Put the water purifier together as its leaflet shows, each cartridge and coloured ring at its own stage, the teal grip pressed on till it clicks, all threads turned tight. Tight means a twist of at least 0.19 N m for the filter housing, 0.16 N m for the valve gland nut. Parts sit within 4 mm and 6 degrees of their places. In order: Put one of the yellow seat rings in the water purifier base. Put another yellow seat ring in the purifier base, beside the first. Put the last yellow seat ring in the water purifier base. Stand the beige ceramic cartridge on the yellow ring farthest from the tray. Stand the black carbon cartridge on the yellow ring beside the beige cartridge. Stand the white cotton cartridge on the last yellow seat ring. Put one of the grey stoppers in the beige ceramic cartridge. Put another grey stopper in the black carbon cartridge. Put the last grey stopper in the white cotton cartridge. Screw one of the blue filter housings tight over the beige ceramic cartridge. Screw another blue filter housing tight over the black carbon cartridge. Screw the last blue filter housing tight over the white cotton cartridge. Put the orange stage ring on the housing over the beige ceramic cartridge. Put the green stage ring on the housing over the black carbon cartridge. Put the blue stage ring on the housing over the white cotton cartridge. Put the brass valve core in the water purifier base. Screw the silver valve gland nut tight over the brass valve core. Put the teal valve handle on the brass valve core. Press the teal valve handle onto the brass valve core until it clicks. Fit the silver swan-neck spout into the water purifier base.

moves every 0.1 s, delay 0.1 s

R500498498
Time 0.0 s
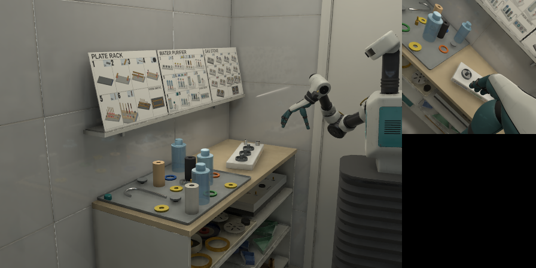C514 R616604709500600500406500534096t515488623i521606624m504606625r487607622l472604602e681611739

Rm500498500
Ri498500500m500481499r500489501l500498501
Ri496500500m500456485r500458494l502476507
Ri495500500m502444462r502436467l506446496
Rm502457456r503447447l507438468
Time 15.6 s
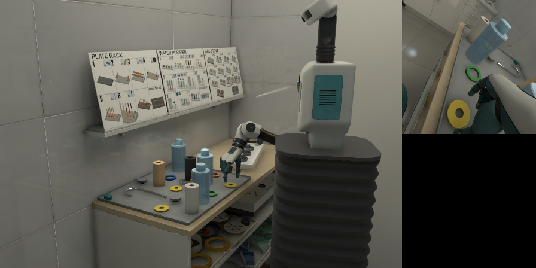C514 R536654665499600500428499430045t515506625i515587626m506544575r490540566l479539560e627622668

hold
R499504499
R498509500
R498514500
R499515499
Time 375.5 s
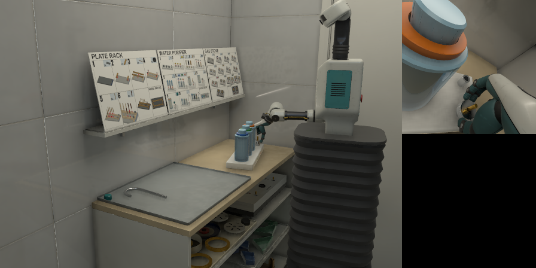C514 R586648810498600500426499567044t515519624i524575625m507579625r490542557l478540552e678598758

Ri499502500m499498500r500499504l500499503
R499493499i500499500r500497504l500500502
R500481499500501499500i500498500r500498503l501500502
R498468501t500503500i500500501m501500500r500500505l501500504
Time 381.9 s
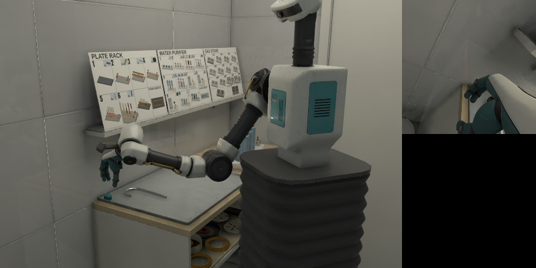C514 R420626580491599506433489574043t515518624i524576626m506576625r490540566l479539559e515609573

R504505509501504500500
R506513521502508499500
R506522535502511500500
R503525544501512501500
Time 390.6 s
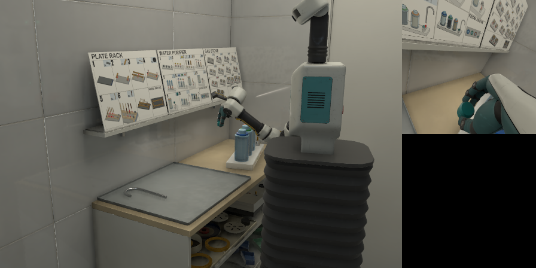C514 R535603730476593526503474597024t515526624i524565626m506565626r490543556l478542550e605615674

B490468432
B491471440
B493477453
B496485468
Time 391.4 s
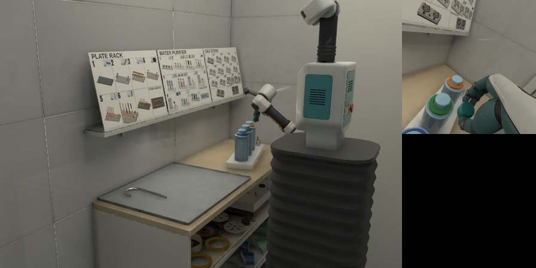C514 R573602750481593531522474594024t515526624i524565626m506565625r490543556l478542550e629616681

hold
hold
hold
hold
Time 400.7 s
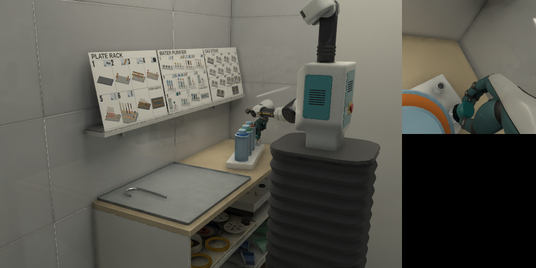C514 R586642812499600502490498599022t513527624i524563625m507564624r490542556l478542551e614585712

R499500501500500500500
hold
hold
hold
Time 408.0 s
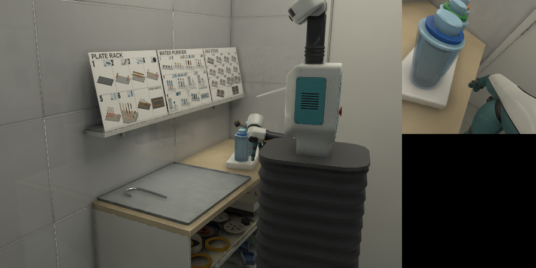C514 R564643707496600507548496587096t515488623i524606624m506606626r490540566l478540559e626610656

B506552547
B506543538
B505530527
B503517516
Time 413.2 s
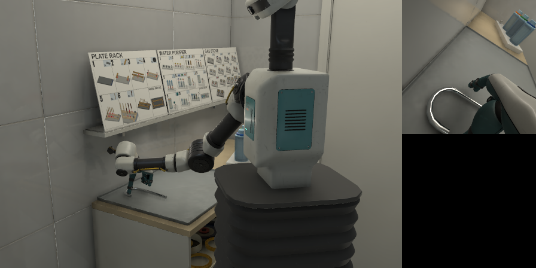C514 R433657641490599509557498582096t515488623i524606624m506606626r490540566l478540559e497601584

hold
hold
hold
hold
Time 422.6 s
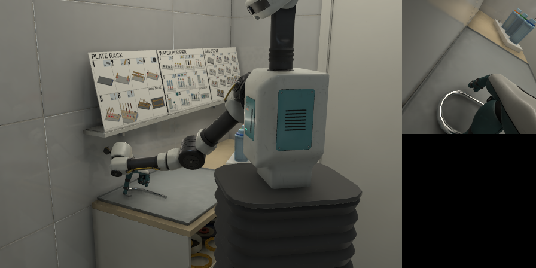C514 R431659642490599510559498581096t515488623i524606624m506606626r490540566l478540559e495601583

R502512498
R501506498
hold
hold
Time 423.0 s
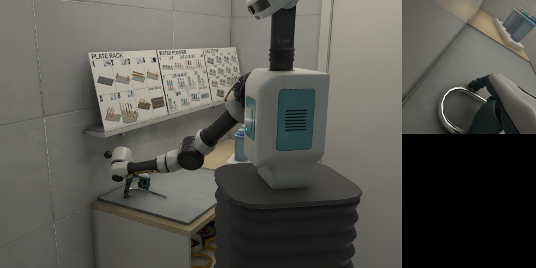C514 R432662642490599511559497581096t515488623i524606624m507607625r490540566l478540559e494600582

Rt500511502i500495501m500493500
Rt500517502i500488501m500487501
Ri500487501m500487501
Rt500508501m499486501
Rt500505501i500498501m499498501
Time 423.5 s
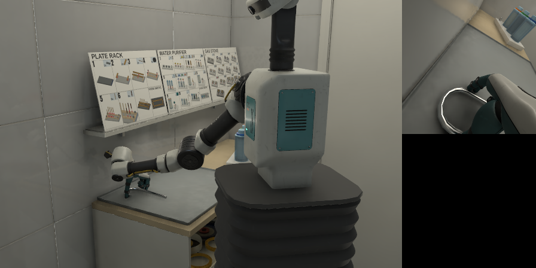C514 R432662642490599511559497581088t515496624i524598625m507601625r490540566l478540559e494600582

Rt500514502i499492502m499495501r500500498l501500499
Rt501524501i499488502m499491501r500500497l501500497
Rt501527501i499486502m499489501
Rr500500497
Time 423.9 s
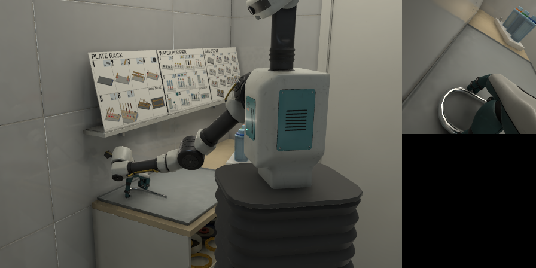C514 R431661642489599511559497581087t515497624i524598625m507600625r490540564l479540557e494600582

Ri499485501m500488500r500500497l501500498
Rl501501498
Rr500500497l500501498
hold
Rr500501497l500500498
R502501498
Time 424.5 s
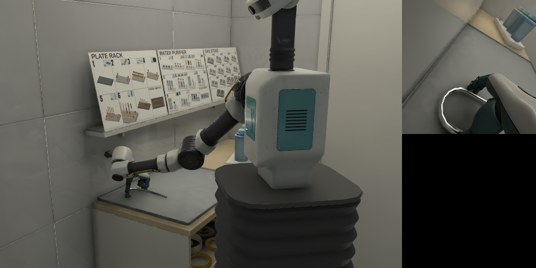C514 R431661642489599511559497581086t515497624i524597625m507599625r490540559l479541554e494600582

R503494497r500501498l500501498
R505488496
R508482495
R516484491t501522499m499488500r500501499l500501499
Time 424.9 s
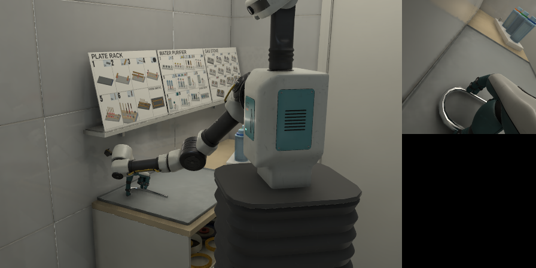C514 R433658641490599511559498581060t516514626i523585626m507592625r490541557l478542552e498602584

R523485487t500516497i500492499m499486499l500500499
R528485483t499484499i501506499m500501500r500499507l501498505
R525486484
R515491490
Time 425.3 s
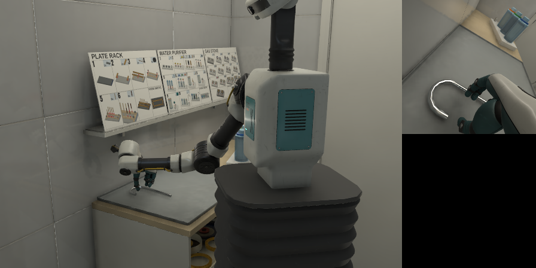C514 R442653636489599511558498581059t515512625i524586626m506587625r490540562l479540555e511607589

Rl500499502
Rr500500502l500500502
Rt500498500i500501500m500502500r500500502l500500502
R501500503t500487500i500513500m500513500r500500502l500500502
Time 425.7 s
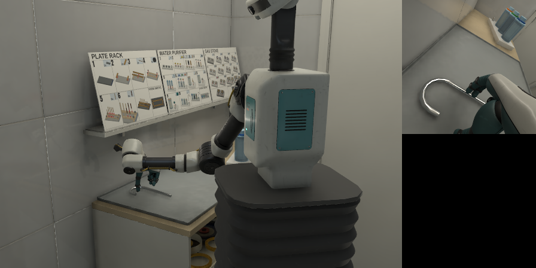C514 R443652635490599510559498581070t515504624i524589625m507589625r490540565l479539558e512607590

R503502509499500499500t500483499i500516499m500517500
R503504513498501498500
R500504514498501497500
R497506512497501496500
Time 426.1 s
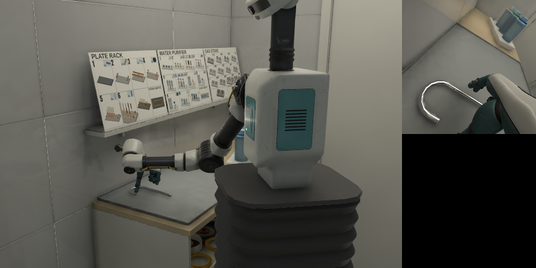C514 R444654639492599508559498581096t515488623i524605624m507606625r490540566l478539559e510606591

R493506510497501496500
R490505508497501497500
R488503508498501498500
R488502509498501498500
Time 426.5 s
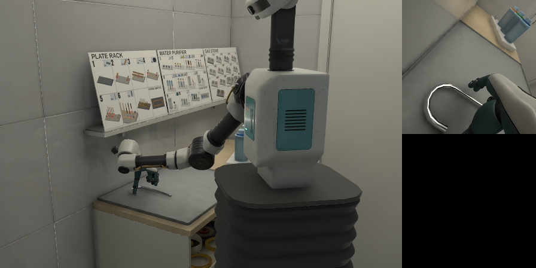C514 R440657644497600504560499580096t515488623i524605624m507606625r490540566l478539559e501602589

R489501509499500498500
R492500506499500498500
hold
hold
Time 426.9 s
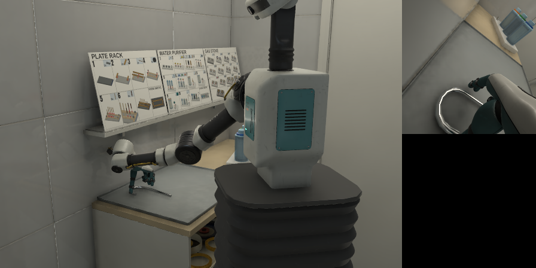C514 R436658646500600502561499580096t515488623i524605624m507606625r490540566l478539559e491596586

hold
hold
R502497499
R502497499
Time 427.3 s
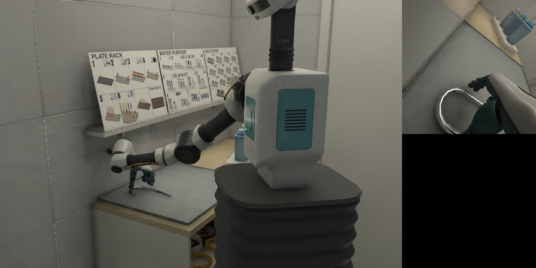C514 R436658646500600502561499580096t515488623i524605624m507606625r490540566l478539559e492596586

hold
hold
R502503499
R502508499500500501500
R501511499
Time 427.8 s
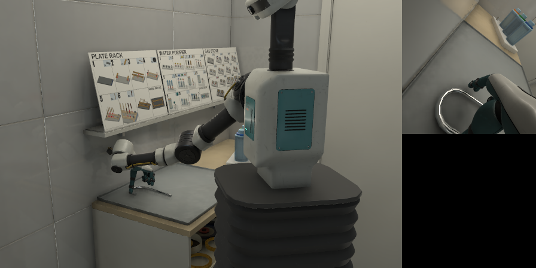C514 R437659646500600502561498580096t515488623i524605624m507606625r490540566l478539559e492596585

R501509499
R501504499
hold
R502502499m500500501
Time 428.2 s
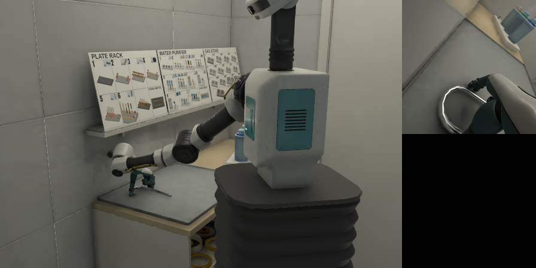C514 R436662646499600503561498579096t515488623i524605624m506606625r490540566l478539559e489595584

Rt500510502i500495501m500492501
Rt500517502i500488501m500486501
Ri500487500
Ri500490500m500486501
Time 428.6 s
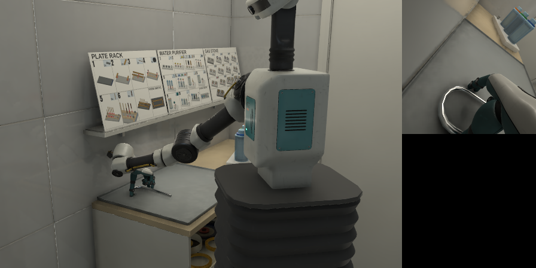C514 R436662647499600503561498579091t515494624i524598626m506601625r490540566l478539559e489595584

Rt501505501i499498501m500499501
Rt501515502i499493502m500495501r500501498l501500498
Rt501524502i499488502m500491501r500500497
Rt501526502i499487502m500489501l501500497
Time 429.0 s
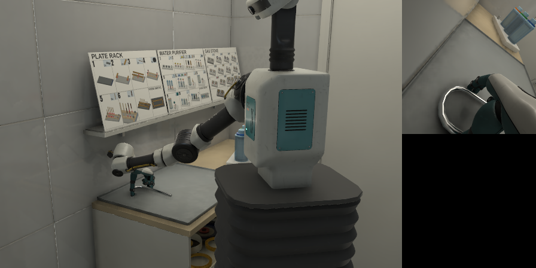C514 R436662647499600503561498580089t515496624i524598625m507600625r490540565l479539558e490595584

Rt501526501i499485502m500487501r500500497
Rr500500497l500500498
Rt502525501l500500498
Rr500500497l500501498
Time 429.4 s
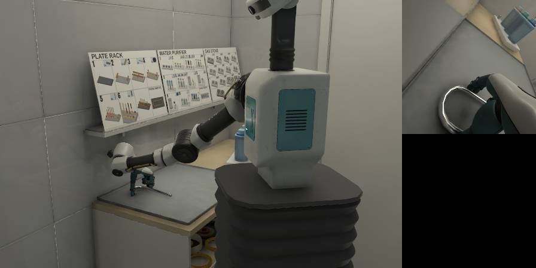C514 R437662647499600503561498579087t514497625i524598625m507599625r490540560l479539554e490595585

hold
Rr500501497l500501498
R501501498
R501497498
R502493498m499488500r499501498l500501498
R502489498
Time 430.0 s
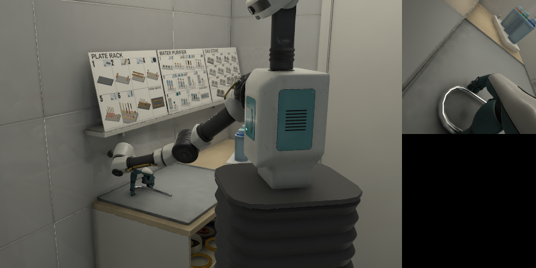C514 R436661647499600502561499580087t515497625i524598625m507599625r490541558l479540552e491596585

R506486496
R512487492r500502499
R519490489
R522493487
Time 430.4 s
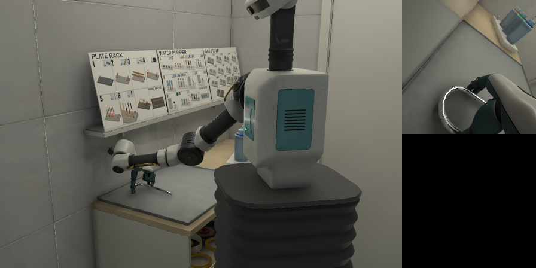C514 R439658645499600502561499580087t515497625i524598625m506598625r490542556l478541551e499601589

R523494486
R523493486
R522492486
R520492487
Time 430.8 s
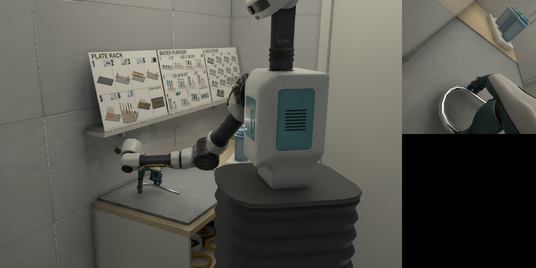C514 R448656640499600502560499580087t515497625i524598625m506598625r490543556l478541551e512605594

R515493490
R508496495
hold
Rt500525501i499485502m500489500
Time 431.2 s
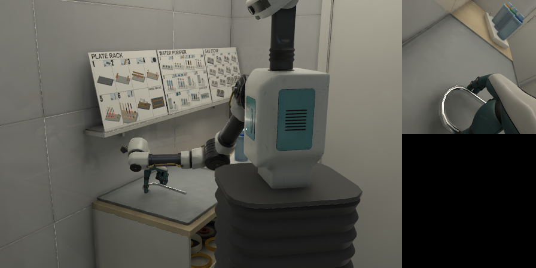C514 R453654637499600502561499580087t515497625i524598625m506598625r490543556l478541551e517606596

R500498499
R501497498500499500500
R503493493498497502500
R505489487496495504500
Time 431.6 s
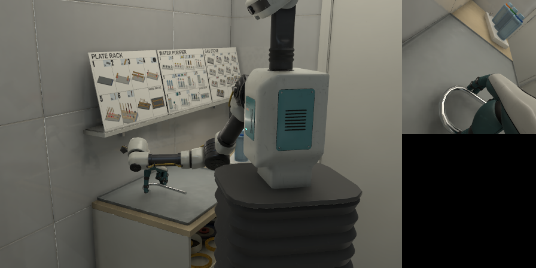C514 R453654636499600502560499580087t515497625i524598626m506598625r490543556l478541551e518606597

R507486477494491508500
R507485469494488511500
R507477462497487513500
R506468459501488515500
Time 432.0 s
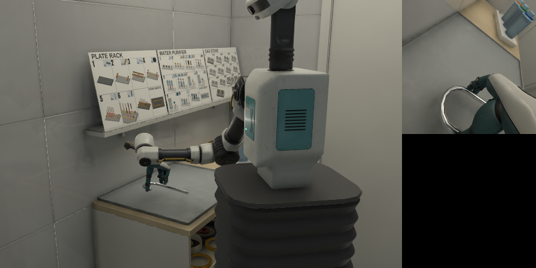C514 R455649627487599494549511587087t514497625i524598626m506598625r490543556l478541551e532602606

R505461458504489516500
R504459459506490517500
R503459460507491517500
R503459461508492517500
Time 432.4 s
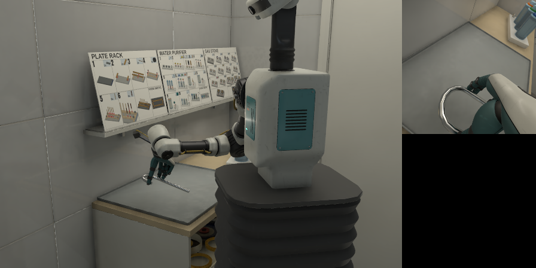C514 R456634611466594497532514594087t514497625i524598626m506598625r490543556l478541551e542599610

R502458461508492517500
R502457461509493518500
R501457462509494518500
R502460465509496517500
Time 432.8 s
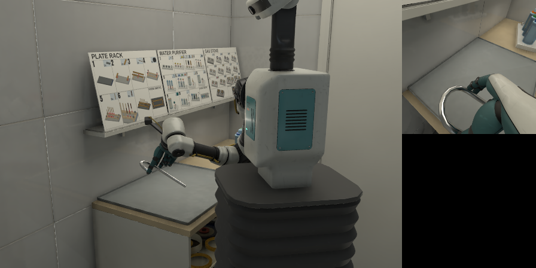C514 R457617597445583502519510598087t514497625i523598626m506598625r490543556l478541551e545616587

R502466470508497515500
R501474477506498511500
R500485487504499506500
R499493495
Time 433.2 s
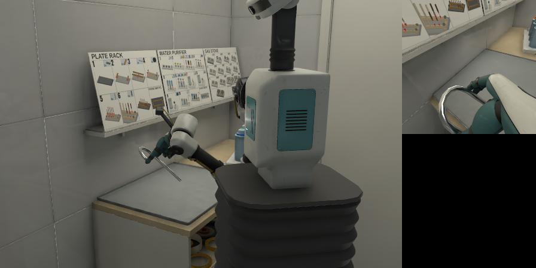C514 R458604587431572507514504599087t514497625i523598626m506598625r490543556l478541551e545624561

R499498499
hold
hold
hold
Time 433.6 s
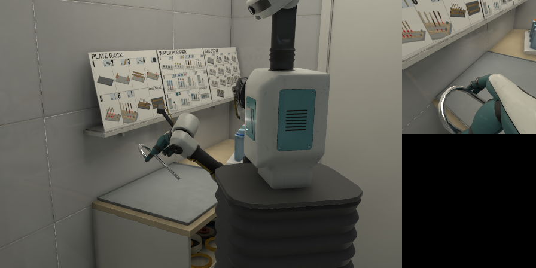C514 R457604587430571508514503599087t514497625i523598626m506598625r490543556l478541551e545624561

hold
R498499497
R498500497
hold
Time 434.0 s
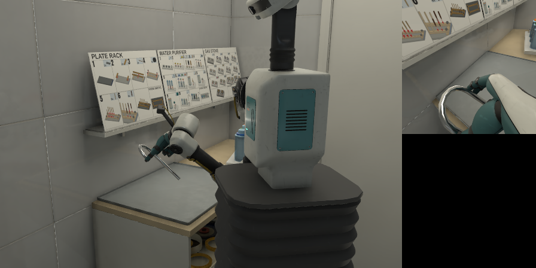C514 R457604586430571508514503599087t514497625i523598626m506598625r490543556l478541551e545624560

hold
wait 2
B499498499
B496494496
B494489493
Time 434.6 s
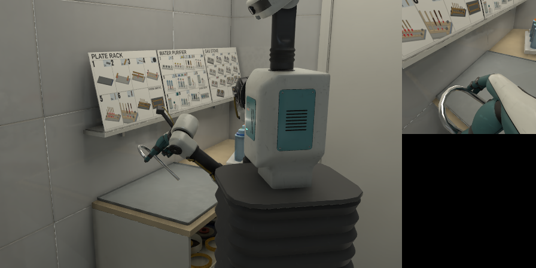C514 R457604586430571508514503599087t514497625i523598626m506598625r490543556l478541551e546624561

B491485491
B489481489
B486477486
B485474484
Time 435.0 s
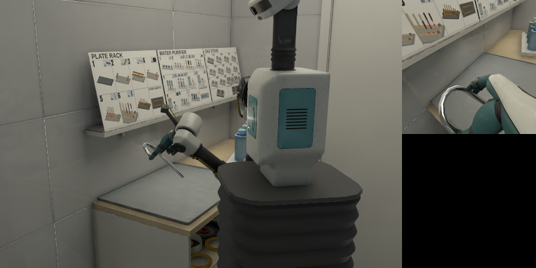C514 R462604597430571510517503598087t514497625i523598626m506598625r490543556l478541551e551624570

Ri499484502 B483471482
B481468480
B479465478
B478463477
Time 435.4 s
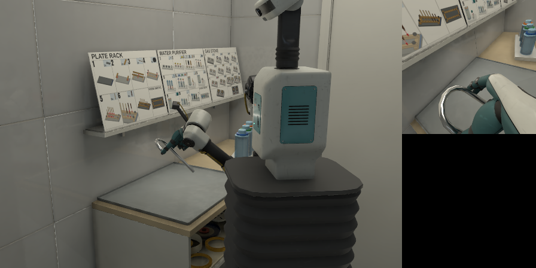C514 R473604615431571514522503597087t514497625i523598626m506598625r490543556l478541551e560624584

B477461476
B476460476
B475460475
B475459475
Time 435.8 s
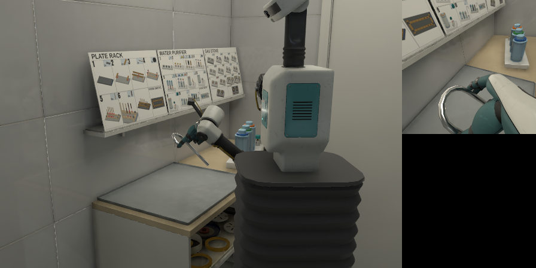C514 R488604638432571518529503596087t514497625i523598626m506598625r490543556l478541551e573624601

B475459475
B476459475
B476461475
B478463477
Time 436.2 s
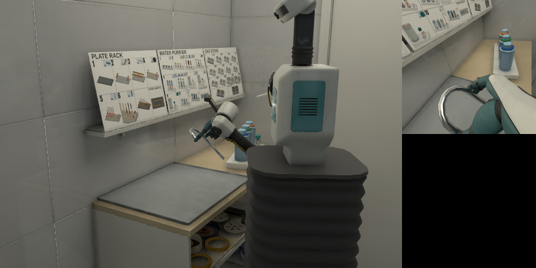C514 R506604661433571523536503593087t514497625i523598626m506598625r490543556l478541551e588624617

B478464478
B480466479
Rt502526501i499484501 B482469481
B484472483
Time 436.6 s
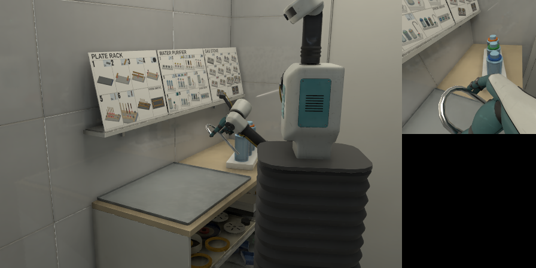C514 R523604680435571527542503591087t514497625i523598626m506598625r490543556l478541551e601624630

B486476485
B488480487
B490483490
B492487493
